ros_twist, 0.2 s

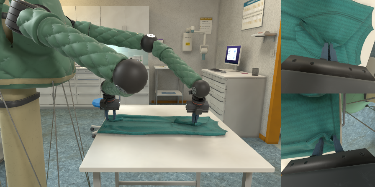R 383 50 823, 0 27 -96, -100 1 0, 32. L 860 -61 848, 0 39 -92, 100 0 0, 4. Base. Camera 561 -1174 1228, 0 98 -20, 100 0 0

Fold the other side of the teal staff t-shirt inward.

right_twist: {linear: {x: -0.006, y: -0.054, z: -0.004}, angular: {x: 0.04, y: 0.00, z: 0.00}}
right_gripper: {position: 0.033}
left_twist: {linear: {x: -0.001, y: -0.037, z: -0.011}, angular: {x: 0.50, y: -0.01, z: 0.00}}
left_gripper: {position: 0.000}
cmd_vel: {linear: {x: 0.000, y: 0.000}, angular: {z: 0.00}}
